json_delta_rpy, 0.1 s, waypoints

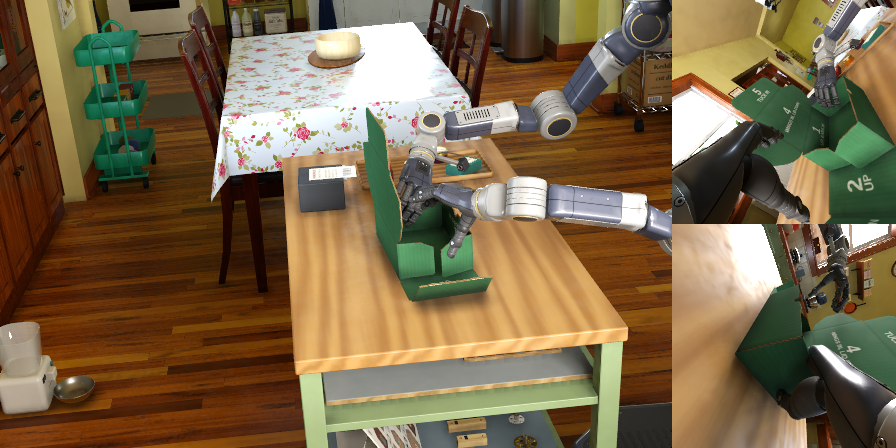R 646 -94 29, 52 23 -82, -10 97 21, 7, tips 13 42 122, 23 62 124, 4 66 123, -13 68 122, -27 71 110. L 607 221 145, 51 -30 -81, -36 78 -51, 96, tips 15 12 123, 21 -106 124, 4 -107 125, -12 -107 122, -28 -104 102. Base. Camera 778 1797 866, 1 -91 -40, -100 2 -7

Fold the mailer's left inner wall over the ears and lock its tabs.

{"right": {"position": {"x": 0.0, "y": 2.0, "z": -6.0}, "rotation": {"roll": 0.0, "pitch": -1.7, "yaw": -0.3}, "grip": 0.00, "thumb": {"thumb_x": 1.0, "thumb_y": 6.2, "thumb_z": -2.1}, "index": {"index_x": 0.5, "index_y": -1.3, "index_z": 0.3}, "middle": {"middle_x": 0.0, "middle_y": -0.4, "middle_z": -0.1}, "ring": {"ring_x": 0.0, "ring_y": -0.2, "ring_z": 0.0}, "little": {"little_x": 1.0, "little_y": -5.0, "little_z": -1.0}}, "left": {"position": {"x": 1.0, "y": 50.0, "z": -55.0}, "rotation": {"roll": -7.1, "pitch": -3.3, "yaw": 3.2}, "thumb": {"thumb_x": -0.5, "thumb_y": -0.2, "thumb_z": -0.1}, "index": {"index_x": 0.0, "index_y": 0.1, "index_z": 0.2}, "middle": {"middle_x": 0.1, "middle_y": 0.0, "middle_z": -0.4}, "ring": {"ring_x": 0.1, "ring_y": 0.0, "ring_z": 0.0}, "little": {"little_x": 0.0, "little_y": -0.6, "little_z": 0.0}}, "base": {"forward": 0.2, "left": -0.1, "turn_left": 0.0}}
